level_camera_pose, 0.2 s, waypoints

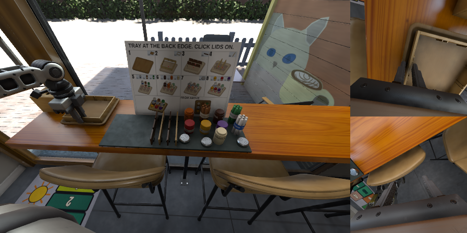R 510 224 159, 0 100 0, 96 0 -30, 70. L -401 377 394, 0 100 0, 5 0 100, 18. Base. Head 17 43. Camera 408, 0 68 73, 100 0 0
R627556290500600500596500470070 L400594348500600500505500600018 B500500500 E500500

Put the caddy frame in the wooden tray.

E499500
